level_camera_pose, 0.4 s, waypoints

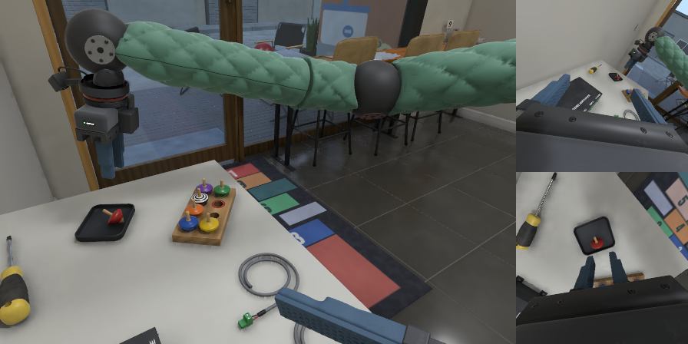R -255 278 493, -15 99 3, 6 -3 100, 27. L -6 185 79, -81 18 56, 53 -19 83, 110. Camera 402, 1 50 86, 100 -1 0
R436569373485599503506497600027 L499546270419518556553481583110

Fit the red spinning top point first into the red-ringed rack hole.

R433575371492600505505495600027
